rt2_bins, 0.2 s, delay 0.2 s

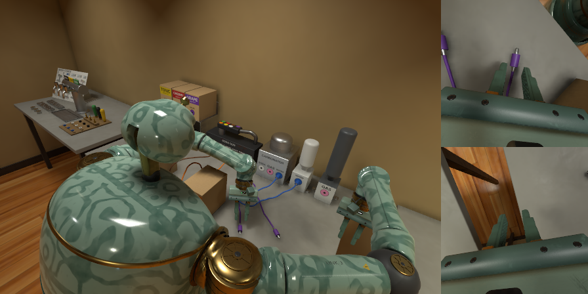R 525 -424 132, -27 -1 -96, 6 100 -2, 27. L 441 -75 53, -36 -23 -91, -53 85 0, 28. Base. Camera -106 -345 732, 70 50 -51, 60 -80 4

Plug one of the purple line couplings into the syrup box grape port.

0 128 128 128 128 128 128 191 124 126 119 128 128 128 191 128 128 128
